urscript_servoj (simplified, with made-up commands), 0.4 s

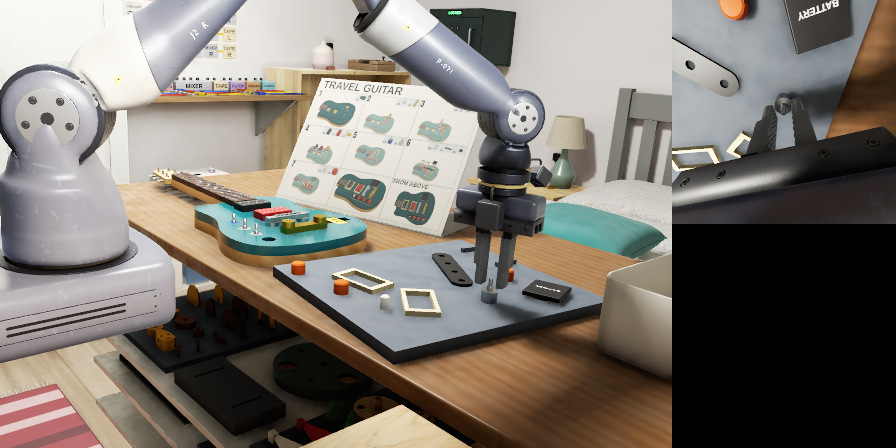R joints 29 57 65 -1 57 -45, 545 -285 54, -1 0 -100, 28 -96 0, 20. Torso joints 526. Base. Camera -177 -809 354, 62 74 -26, 78 -63 4
servoj([0.5110, 1.0002, 1.1409, -0.0169, 0.9997, -0.7845])
rq_move(209)
set_torso([0.526])
set_base([0.000, 0.000, 0.0000])

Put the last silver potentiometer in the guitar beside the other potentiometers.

servoj([0.5113, 1.0009, 1.1391, -0.0161, 1.0021, -0.7854])
rq_move(255)
